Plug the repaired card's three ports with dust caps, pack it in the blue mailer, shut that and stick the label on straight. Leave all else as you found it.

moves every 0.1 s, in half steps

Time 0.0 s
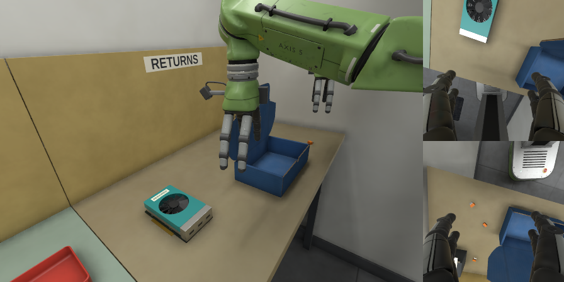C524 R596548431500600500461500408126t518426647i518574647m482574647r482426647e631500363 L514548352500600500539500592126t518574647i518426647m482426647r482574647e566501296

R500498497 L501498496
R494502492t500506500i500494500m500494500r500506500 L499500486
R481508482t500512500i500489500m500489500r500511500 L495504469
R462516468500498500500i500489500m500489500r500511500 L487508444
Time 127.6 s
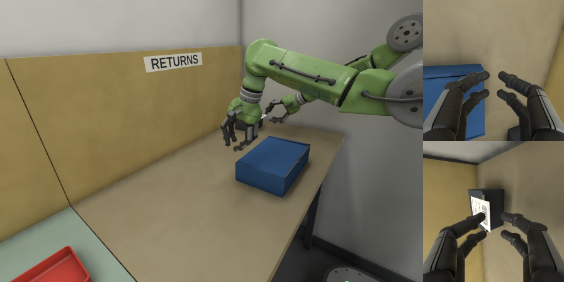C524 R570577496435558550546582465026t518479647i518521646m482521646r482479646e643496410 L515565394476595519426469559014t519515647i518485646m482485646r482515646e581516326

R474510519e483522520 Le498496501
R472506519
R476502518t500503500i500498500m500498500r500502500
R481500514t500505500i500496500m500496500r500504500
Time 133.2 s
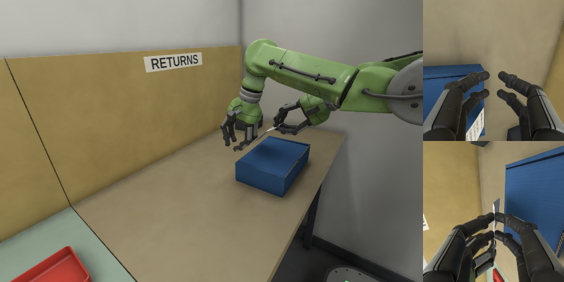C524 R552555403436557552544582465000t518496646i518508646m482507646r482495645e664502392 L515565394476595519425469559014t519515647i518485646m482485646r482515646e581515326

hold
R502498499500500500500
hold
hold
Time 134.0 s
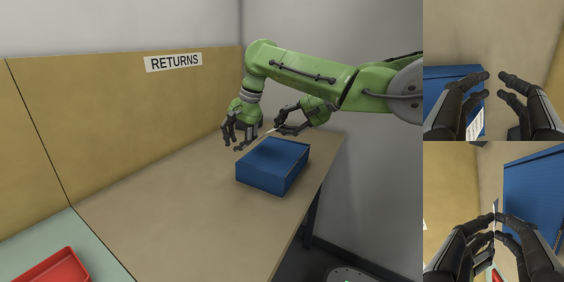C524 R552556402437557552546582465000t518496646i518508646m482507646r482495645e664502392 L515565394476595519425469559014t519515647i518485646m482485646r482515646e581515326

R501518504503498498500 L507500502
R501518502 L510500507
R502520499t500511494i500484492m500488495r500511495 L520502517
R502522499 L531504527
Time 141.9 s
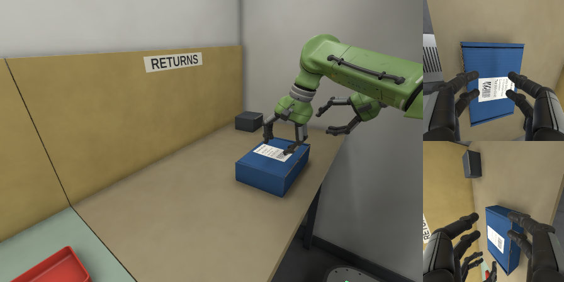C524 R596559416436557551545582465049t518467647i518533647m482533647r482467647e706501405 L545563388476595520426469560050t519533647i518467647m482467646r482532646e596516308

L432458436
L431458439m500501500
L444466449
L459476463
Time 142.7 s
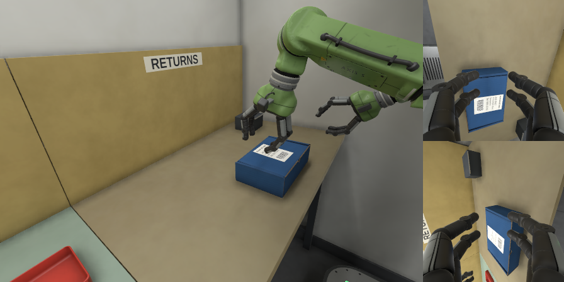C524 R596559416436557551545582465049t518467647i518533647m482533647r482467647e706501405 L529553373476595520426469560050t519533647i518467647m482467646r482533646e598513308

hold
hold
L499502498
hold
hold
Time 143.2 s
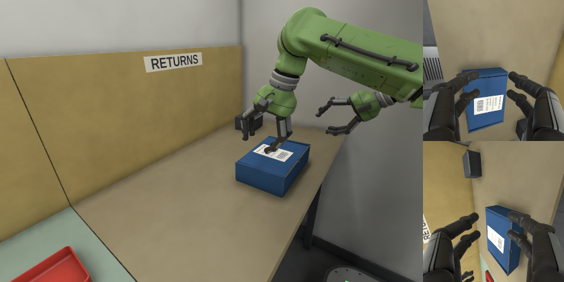C524 R596559416436557551545582465049t518467647i518533647m482533647r482467647e706501405 L529554373475595519426469560050t519533647i518467647m482467646r482533646e598513308

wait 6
R500500500
hold
hold
R500500497498500501500
hold
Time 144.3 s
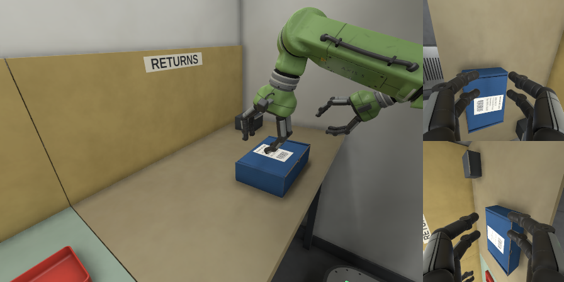C524 R596559416436557551545582464049t518467647i518533647m482533647r482467647e706501404 L529554373475595519426469560050t519533647i518467647m482467646r482533646e598513308

hold
hold
hold
hold
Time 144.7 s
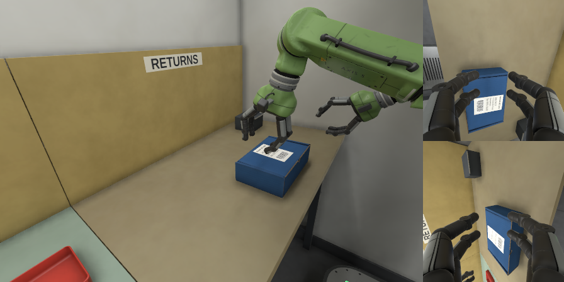C524 R596560416436557551545582464049t518467647i518533647m482533647r482467647e706501405 L529554373475595519426469560050t519533647i518467647m482467646r482533646e598513308

done
